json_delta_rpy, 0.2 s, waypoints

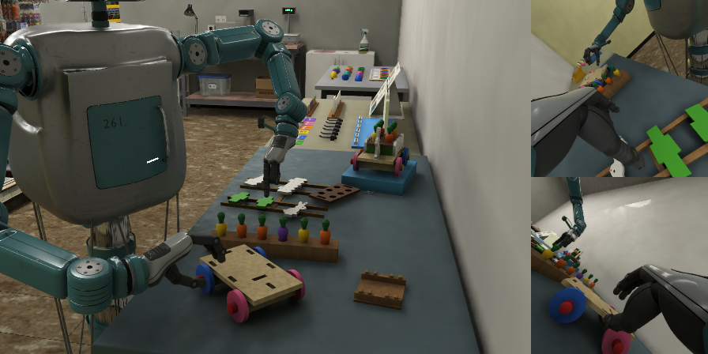R 503 -107 936, 19 75 -64, 15 62 77, 39, tips 15 19 124, 23 73 126, 6 74 125. L 286 323 929, -4 -4 -100, -43 90 -2, 62, tips 15 6 124, 16 -96 126, 6 -44 74. Base. Camera 1151 -681 1403, -63 71 -32, 75 66 0

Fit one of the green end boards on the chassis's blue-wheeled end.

{"right": {"position": {"x": -0.1, "y": 0.2, "z": -0.1}, "thumb": {"thumb_x": 0.1, "thumb_y": 0.1, "thumb_z": 0.0}, "index": {"index_x": 0.0, "index_y": 0.2, "index_z": 0.0}, "middle": {"middle_x": 0.0, "middle_y": 0.1, "middle_z": 0.0}}, "left": {"position": {"x": -36.4, "y": 18.6, "z": -19.8}, "rotation": {"roll": 1.7, "pitch": -1.9, "yaw": -1.7}, "thumb": {"thumb_x": -0.3, "thumb_y": 0.7, "thumb_z": -0.1}, "index": {"index_x": 0.0, "index_y": -3.7, "index_z": -1.2}, "middle": {"middle_x": 0.0, "middle_y": 0.0, "middle_z": 0.3}}, "base": {"forward": 0.0, "left": 0.1, "turn_left": 0.0}}
